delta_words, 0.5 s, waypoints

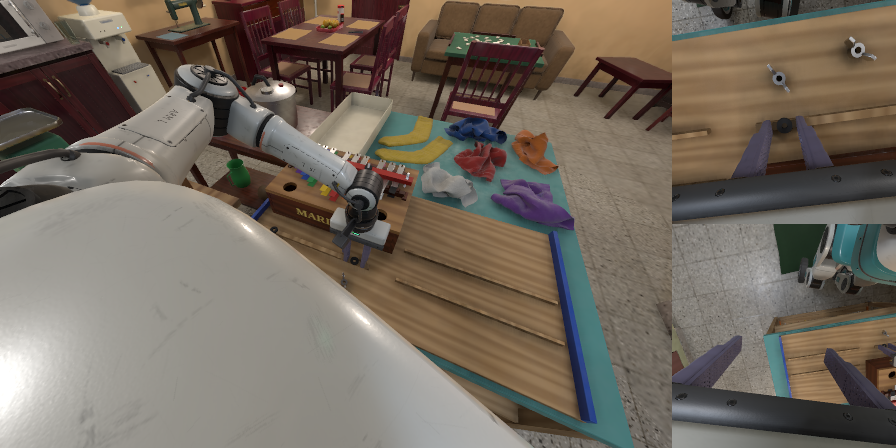R 393 86 -114, 0 100 0, -74 0 67, 128. L 53 549 310, 0 100 0, -92 0 40, 38. Base. Head 42 52. Camera 583, 0 78 62, 100 0 0

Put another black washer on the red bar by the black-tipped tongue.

R right 0 L up 1 tipright 1 close 38 E499500
